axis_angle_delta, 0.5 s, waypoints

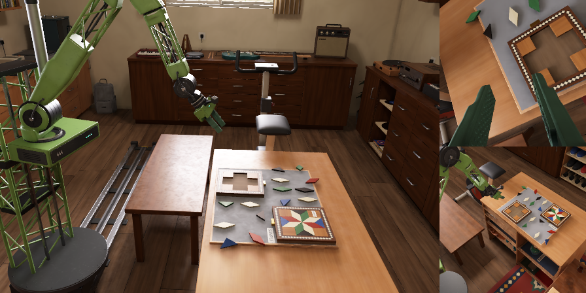R 821 209 240, 62 17 -77, 4 -98 -18, 44. Base. Camera 1243 -1199 831, -27 87 -42, 95 30 2

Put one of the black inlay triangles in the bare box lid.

position: 14.9 8.3 -9.5; rotation: -0.01 0.93 0.36 4.4
base: 0.0 0.0 0.0
